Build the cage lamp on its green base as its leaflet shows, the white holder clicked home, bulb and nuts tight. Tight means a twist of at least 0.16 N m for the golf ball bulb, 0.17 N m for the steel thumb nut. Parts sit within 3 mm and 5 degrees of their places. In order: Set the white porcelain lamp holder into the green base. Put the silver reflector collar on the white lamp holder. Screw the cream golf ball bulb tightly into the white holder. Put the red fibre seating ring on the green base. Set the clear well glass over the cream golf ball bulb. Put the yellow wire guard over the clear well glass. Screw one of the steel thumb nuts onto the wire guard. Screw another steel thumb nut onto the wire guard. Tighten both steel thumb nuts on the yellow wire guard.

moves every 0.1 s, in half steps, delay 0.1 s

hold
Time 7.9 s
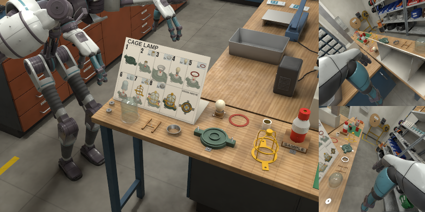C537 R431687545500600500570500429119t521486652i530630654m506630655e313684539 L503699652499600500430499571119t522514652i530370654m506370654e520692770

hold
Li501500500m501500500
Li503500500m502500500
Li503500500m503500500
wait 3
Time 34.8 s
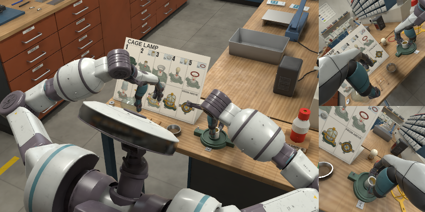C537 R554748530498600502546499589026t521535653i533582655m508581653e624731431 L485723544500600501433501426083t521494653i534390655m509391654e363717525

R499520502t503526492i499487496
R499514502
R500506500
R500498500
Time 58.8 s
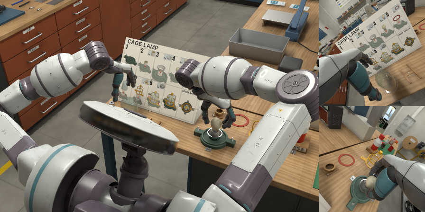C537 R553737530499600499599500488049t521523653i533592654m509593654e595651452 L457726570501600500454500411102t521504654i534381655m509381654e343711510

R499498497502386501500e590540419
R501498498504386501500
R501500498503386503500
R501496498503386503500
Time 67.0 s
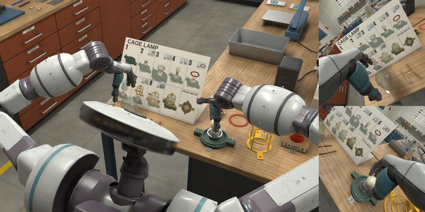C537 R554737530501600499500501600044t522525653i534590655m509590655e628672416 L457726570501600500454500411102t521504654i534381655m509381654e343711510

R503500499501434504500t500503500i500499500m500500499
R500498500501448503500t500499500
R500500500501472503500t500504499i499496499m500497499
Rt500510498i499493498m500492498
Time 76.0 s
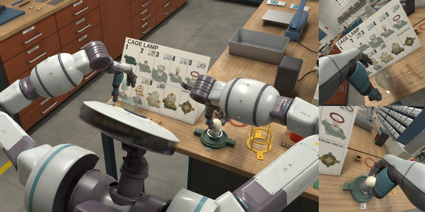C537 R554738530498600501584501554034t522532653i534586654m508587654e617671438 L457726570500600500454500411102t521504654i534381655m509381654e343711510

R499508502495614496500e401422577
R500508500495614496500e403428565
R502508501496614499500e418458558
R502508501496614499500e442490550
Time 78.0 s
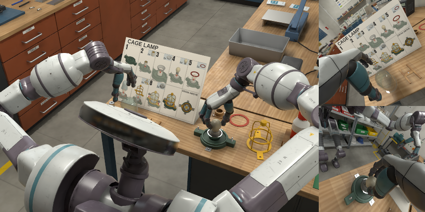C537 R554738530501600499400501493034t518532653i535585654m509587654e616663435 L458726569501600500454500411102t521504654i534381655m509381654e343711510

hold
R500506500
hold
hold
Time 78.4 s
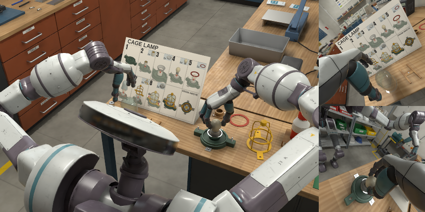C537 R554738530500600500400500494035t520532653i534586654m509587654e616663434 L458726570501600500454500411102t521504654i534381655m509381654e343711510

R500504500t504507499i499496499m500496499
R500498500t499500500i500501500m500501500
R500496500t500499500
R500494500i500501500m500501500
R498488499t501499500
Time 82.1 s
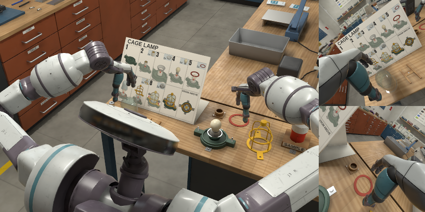C537 R588746561500600499499501600098t521498653i534617654m509618655e624675428 L458726570501600500454500411102t521504654i534381655m509381654e343711510

R502500501
hold
hold
R496508501t500502500i500498500m500499500
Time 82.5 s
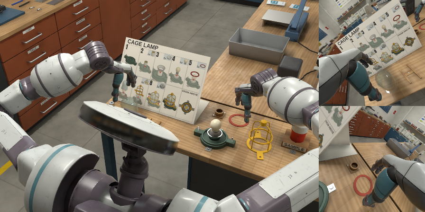C537 R588746561500600500495500600098t521498653i534617654m509618655e625678427 L457726570501600500454500411102t521504654i534381655m509381654e343711510

R492520499t500504501
R487534500500498500500t500508501i500496501m500497500
R485542499t500501500i500499500m500498500
R487540500i500501500e497506509
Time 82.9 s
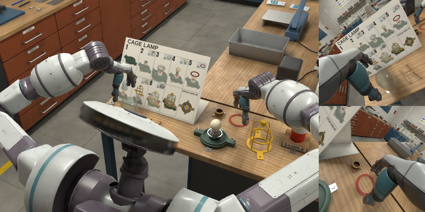C537 R586751561500600500495500600091t522504654i534614655m509616655e625679428 L457726570501600500454500411102t521504654i534381655m509381654e343711510

R491534501e498504506
R496522501i500501500
R498512499
hold
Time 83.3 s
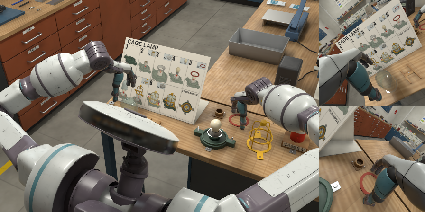C537 R585756562500600500495500600094t521501653i534615655m509615654e625681429 L457726570501600500454500411102t521504654i534381655m509381654e343711510

R500506500500500500500
hold
Rt500502500i500499500m500498500
Rt500506500i500495500m500495500
Rt500509500i500492500m500492500
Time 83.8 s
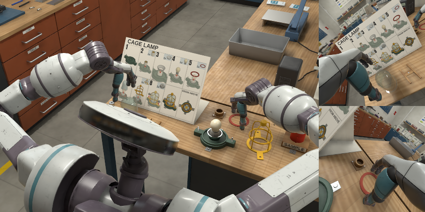C537 R585757562500600501495499600093t521501653i534615655m509615654e625681429 L457726570501600500454500411102t521504654i534381655m509381654e343711510

Rt500512500i500490500m500489500
Rt500513500i500489500m500488500
Rt500512500i500489500m500488500
Rt500511500i500489500m500489500
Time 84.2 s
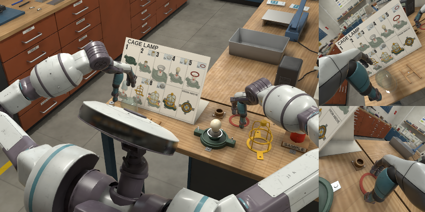C537 R585756562500600500495500600071t521512653i534602655m509604654e625681429 L457726570501600500454500411102t521504654i534381655m509381654e343711510

Rt500501500i500500499m500499500
Rt500503500i500501500m500499500
Rt501504500
Rm500498500
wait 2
R499500497
R496490494
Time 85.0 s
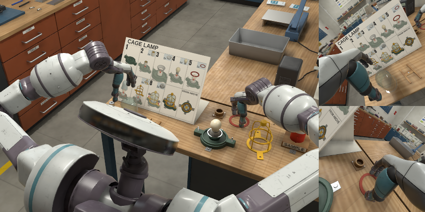C537 R585756562500600501495499600065t521515653i534599655m509602654e625681429 L457726570501600500454500411102t521504654i534381655m509381654e343711510

R489468483t500503500
R481446474
R472426460
R465418449e503452463
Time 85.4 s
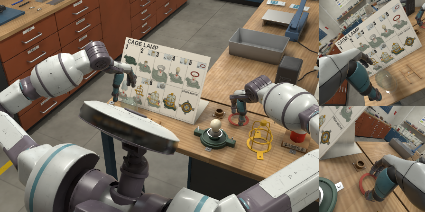C537 R583751559500600500495500600065t522516653i534599655m509603655e625678427 L458726570501600500454500411102t521504654i534381655m509381654e343711510

R461414444
R457414442
R450424442
R440438443e503480473
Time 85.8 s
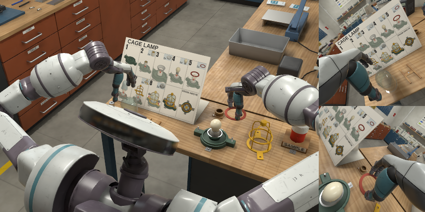C537 R575734548500600501495499600065t522516653i534599655m509603655e626670418 L457726570501600500454500411102t521504654i534381655m509381654e343712510

R430460441e504494482
R424476445e501494490
R432492453e499494497
R446504466e501506504
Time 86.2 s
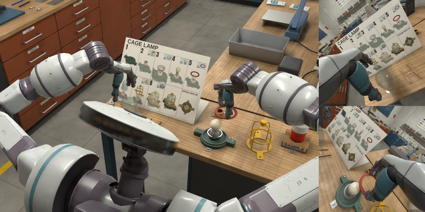C537 R562725536500600501495499600065t522516653i534599655m509603655e627667413 L458726570501600500454500411102t521504654i534381655m509381654e343711510

R469516480e506524508
R488526492e507532509
R498540499
R500556500
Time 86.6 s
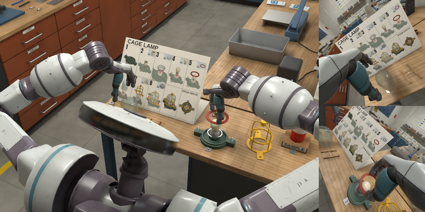C537 R554727531500600501495499600065t522516653i534599655m509603655e628670414 L457726570501600500454500411102t521504654i534381655m509381654e343711510

R498568499
R497568497
R497564497e504524506
R498552499e502516505
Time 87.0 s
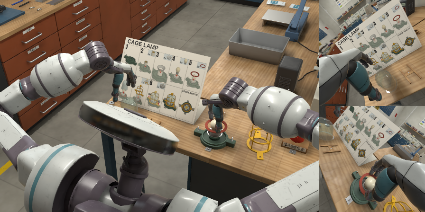C537 R554739531500600500495500600065t522516653i534599655m509603655e629676416 L457726570501600500454500411102t521504654i534381655m509381654e343711510

R500534500
R500520500
hold
hold
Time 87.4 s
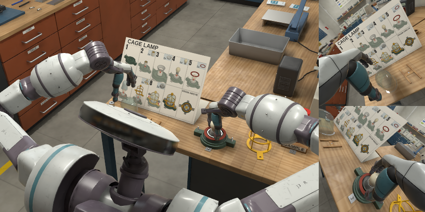C537 R554747531500600500495500600065t522516653i534599655m509603655e630679417 L457726570501600500454500411102t521504654i534381655m509381654e343711510

R500500500
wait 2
R500504500502500501500
R499510497506500502500
R499514497
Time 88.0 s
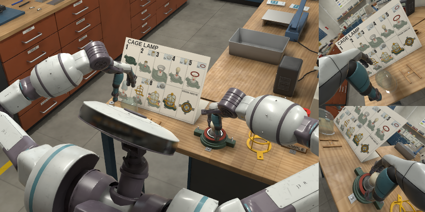C537 R554748531500600501495499600065t522516653i534599655m509603655e630679417 L457726570501600500454500411102t521504654i534381655m509381654e343711510

R500514500504500499500
R499510502
R500508500
R500504500
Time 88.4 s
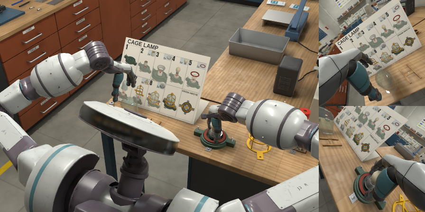C537 R554750531500600504495496600065t522516653i534599655m509603655e631682416 L458726570501600500454500411102t521504654i534381655m509381654e343711510

hold
hold
L506508496m500502500
R500498500t500499500i500502500m500500499 L513518492t500496500i500504500m500505500
Rt500495500i500507500m500504500 L521536488499500502500t500493500i500507500
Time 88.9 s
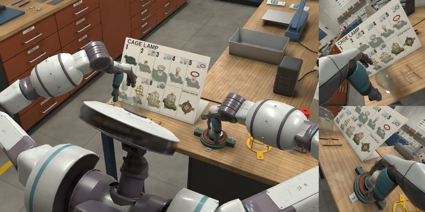C537 R554751531500600504495496600065t522516653i534599655m509603655e631682416 L458727569501600500454500411102t521504654i534381655m509381654e343712510

R500496500t500492500i500510500m500506500 L526548488t500491500i500509500m500505500
R500486500t500492500m500506500 L521558488t500497500i500504500m500505500
R500474500t500491500 L514560490t500497500i500503500
R498450499t500496500 L506552496t500499500i499500500m500501500
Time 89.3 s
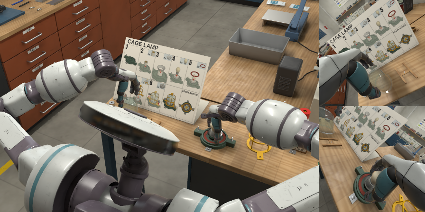C537 R554750531500600504495496600078t521510653i534608655m509608654e631682416 L462736567500600500454499411087t521496654i534389655m509388654e344714511

R501432498t500499500e495466490 L501542498t500493500i499503500m500503500
R508418496500506500500t500501500e495458483 L500528500t500500499i500501500m500501500
R519416490498514499500i500499500m500498500e494456481 L501518498t500499500m500502500
R535420479497528501500t500505500i500495500m500495500e498460470 L500506500t500494500i500504500m500505500
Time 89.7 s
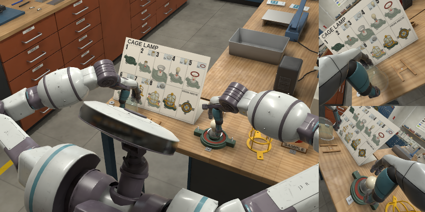C537 R554737531500600504496496600083t521506653i534609655m509609654e630676414 L463745567500600500454500411080t522492654i533391655m509391654e343717510

R554430468497540501500t500508500i500492500m500492500e503472461 Lt500497500i500502500m500503500
R574446458498552499500t500510500i500490500m500490500e510498459 Lt500495500i500505500m500505500
R589464451498560499500t500511500i500489500m500489500 Lt500494500i500506500m500505500
R599480448498564499500t500510500i500490500m500490500 Lt500496500i500509500
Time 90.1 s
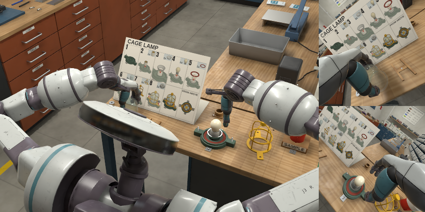C537 R564723525500600503522497598067t522513653i534601655m509601654e631671406 L463745566500600500454500411074t522489653i534394655m509394655e343717510

R600488444496566499500t500508500i500495500m500495500e514518460 Lt500499500i500500499m500501500
R601494442496566499500t500502500i500497500m500497500e512522466 Lt500491499i500502499m500503499
R600498444496566499500t500502500 Lt501484499i499504500m500506499
R595498449496560499500t500502500i500497500m500498500 L500500500t501482498i499507500m500508498
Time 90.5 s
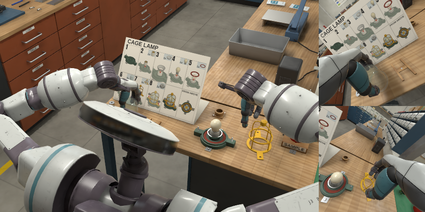C537 R584720514500600502562499578049t522523653i534592655m509592654e634674397 L463745567500600500454500411071t521488653i534397654m509396655e343717510

R584500455496554499500t500501500i500499500m501500500 Lt501481499i499510500m500511499
R563500465496540499500t500501500 Lt501482498
R542502477496526499500i500501500
R520502490497514497500 Lm500510498
